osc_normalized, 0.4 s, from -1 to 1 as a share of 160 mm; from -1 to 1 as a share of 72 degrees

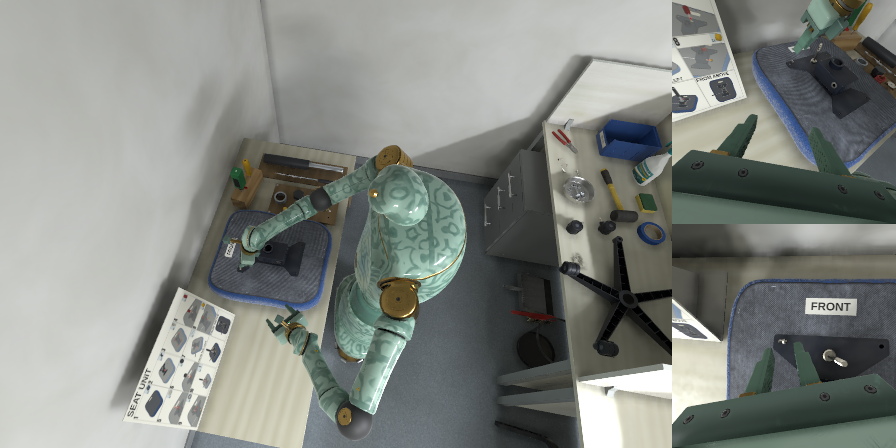R 595 -12 137, 38 5 -93, 13 -99 -1, 28. L 420 209 185, 52 -57 -64, -74 -67 -1, 72. Base. Camera 256 533 1517, -2 -47 -88, -100 -4 4

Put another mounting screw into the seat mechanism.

[-0.381, -0.348, 0.237, -0.003, 0.000, -0.008, 0.49, 0.000, 0.000, 0.000, 0.000, 0.000, 0.000, -0.31, 0.000, 0.000, 0.000]
